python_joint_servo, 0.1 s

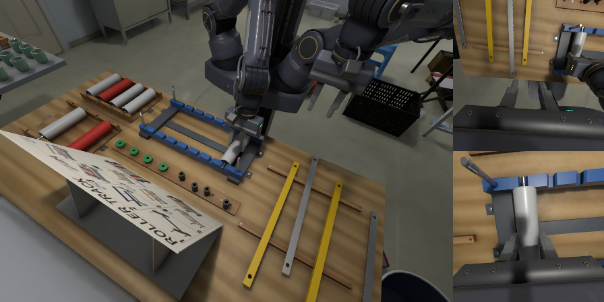R joints -64 66 -34 90 15 36 31, 447 114 844, 20 1 -98, 3 -100 0, 37. L joints 65 37 95 99 -54 97 35, 406 297 1060, 0 -1 -100, 2 -100 1, 36. Torso joints 506. Camera 878 279 1372, -57 -27 -77, -50 86 7
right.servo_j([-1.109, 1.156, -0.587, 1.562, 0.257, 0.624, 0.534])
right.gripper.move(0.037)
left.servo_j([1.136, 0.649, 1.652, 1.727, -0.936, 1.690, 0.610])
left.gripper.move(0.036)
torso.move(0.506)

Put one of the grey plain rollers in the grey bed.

right.servo_j([-1.107, 1.159, -0.584, 1.568, 0.258, 0.615, 0.532])
right.gripper.move(0.027)
